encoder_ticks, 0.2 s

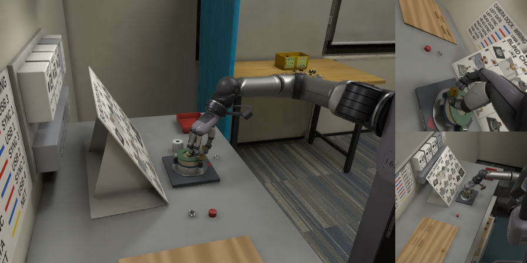R joints 112 114 74 116 -90 -54 -10, 390 -409 82, 10 1 -99, 98 19 10, 27, tips 12 20 104, 20 59 105, 5 59 105, -9 33 55. Torso joints 663. Base. Camera 872 263 546, -51 -74 -43, -83 56 4
3317,3350,2888,3369,1026,1428,1932,27,12,20,104,20,59,105,5,59,105,-9,33,55,663,0,0,2048

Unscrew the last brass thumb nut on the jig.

3315,3350,2872,3503,664,1353,2482,27,13,19,104,20,59,105,5,59,105,-9,33,56,662,0,0,2048
